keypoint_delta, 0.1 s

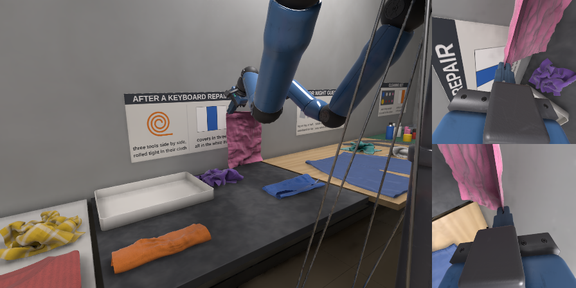R 246 84 1272, -37 70 61, -36 -71 60, 2. L 71 67 1165, -36 71 61, 36 70 -61, 2. Base. Camera 388, -1 20 98, 100 4 0

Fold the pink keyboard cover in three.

R502501502504503498501497504 L498500500498502496495496501 B500500500
